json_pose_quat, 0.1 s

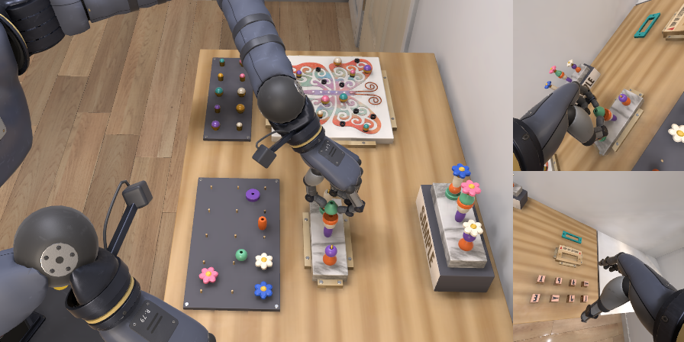R 588 -185 243, 0 0 -100, 100 0 0, 96, tips 15 -12 123, 21 106 124, 4 106 125, -13 107 122, -28 104 102. L 627 236 80, 3 0 -100, -100 3 -3, 10, tips 18 -29 107, 18 -63 108, 6 -45 64, -10 -42 58, -22 -41 52. Camera 782 -426 890, -28 62 -73, 91 41 0
{"right": {"position": [0.588, -0.185, 0.243], "rotation": [0.000, -0.707, -0.707, 0.000], "gripper": 0.096, "thumb": [0.015, -0.012, 0.123], "index": [0.021, 0.106, 0.124], "middle": [0.004, 0.106, 0.125], "ring": [-0.013, 0.107, 0.122], "little": [-0.028, 0.104, 0.102]}, "left": {"position": [0.627, 0.236, 0.080], "rotation": [0.010, -0.696, 0.718, -0.012], "gripper": 0.010, "thumb": [0.018, -0.029, 0.107], "index": [0.018, -0.063, 0.108], "middle": [0.006, -0.045, 0.064], "ring": [-0.010, -0.042, 0.058], "little": [-0.022, -0.041, 0.052]}}

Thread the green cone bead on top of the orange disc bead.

{"left": {"position": [0.628, 0.235, 0.068], "gripper": 0.006, "thumb": [0.018, -0.030, 0.106], "index": [0.019, -0.059, 0.106], "ring": [-0.010, -0.043, 0.057], "little": [-0.021, -0.041, 0.052]}}
